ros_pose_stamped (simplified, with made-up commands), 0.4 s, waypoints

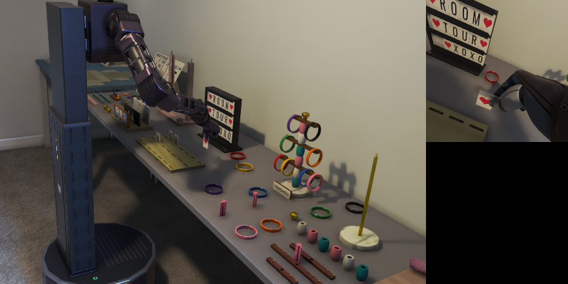R 399 -252 109, 4 34 -94, 100 -10 1, 0, tips 12 34 105, 13 46 106, 5 37 55, -8 34 50, -18 34 45. Base. Camera -499 -1739 738, 49 80 -35, 86 -51 6
pose: {position: {x: 0.3985, y: -0.2523, z: 0.1095}, orientation: {x: -0.729, y: -0.662, z: -0.131, w: 0.114}}
gripper: {position: 0.0000}
thumb: {thumb_x: 0.0124, thumb_y: 0.0340, thumb_z: 0.1048}
index: {index_x: 0.0135, index_y: 0.0460, index_z: 0.1059}
middle: {middle_x: 0.0054, middle_y: 0.0372, middle_z: 0.0555}
ring: {ring_x: -0.0078, ring_y: 0.0344, ring_z: 0.0498}
little: {little_x: -0.0178, little_y: 0.0338, little_z: 0.0448}
base: {forward: 0.0000, left: 0.0000, turn_left: 0.000}

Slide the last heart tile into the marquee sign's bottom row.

pose: {position: {x: 0.4956, y: -0.2282, z: 0.1056}, orientation: {x: -0.736, y: -0.651, z: -0.143, w: 0.120}}
thumb: {thumb_x: 0.0134, thumb_y: 0.0425, thumb_z: 0.1016}
index: {index_x: 0.0150, index_y: 0.0380, index_z: 0.1032}
middle: {middle_x: 0.0054, middle_y: 0.0372, middle_z: 0.0559}
ring: {ring_x: -0.0088, ring_y: 0.0354, ring_z: 0.0487}
little: {little_x: -0.0176, little_y: 0.0339, little_z: 0.0446}
